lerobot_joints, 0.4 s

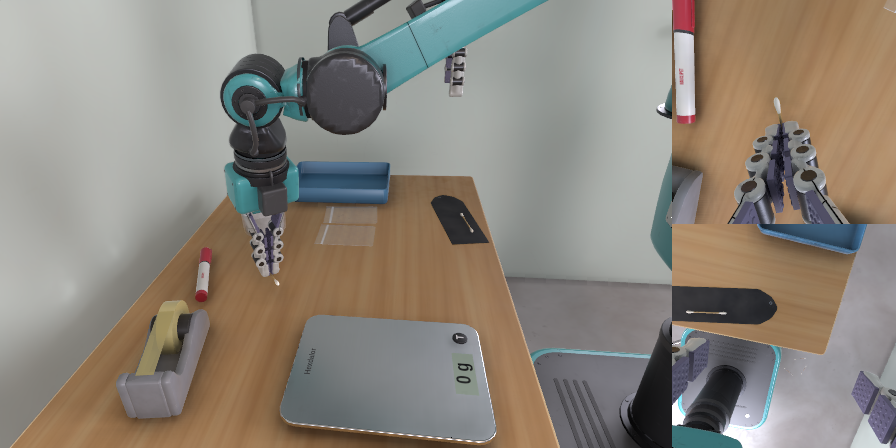R joints 0 18 127 0 90 0, 500 -181 220, 0 0 -100, 0 -100 0, 116. L joints 5 70 117 9 84 -60, 781 200 54, 10 -14 -98, -81 -58 0, 1. Torso joints 92. Camera 589 724 405, 15 -87 -47, -99 -14 -4
{"right_j1.pos": 0.4, "right_j2.pos": 17.5, "right_j3.pos": 127.2, "right_j4.pos": 0.0, "right_j5.pos": 89.9, "right_j6.pos": -0.3, "right_grip.pos": 100, "left_j1.pos": 4.6, "left_j2.pos": 70.0, "left_j3.pos": 117.3, "left_j4.pos": 8.7, "left_j5.pos": 84.5, "left_j6.pos": -59.6, "left_grip.pos": 1, "t1.pos": 91.6}

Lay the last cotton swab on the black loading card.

{"right_j1.pos": 0.4, "right_j2.pos": 17.6, "right_j3.pos": 127.2, "right_j4.pos": 0.0, "right_j5.pos": 89.9, "right_j6.pos": -0.4, "right_grip.pos": 100, "left_j1.pos": -0.6, "left_j2.pos": 56.9, "left_j3.pos": 130.4, "left_j4.pos": 8.7, "left_j5.pos": 85.0, "left_j6.pos": -61.4, "left_grip.pos": 0, "t1.pos": 91.6}
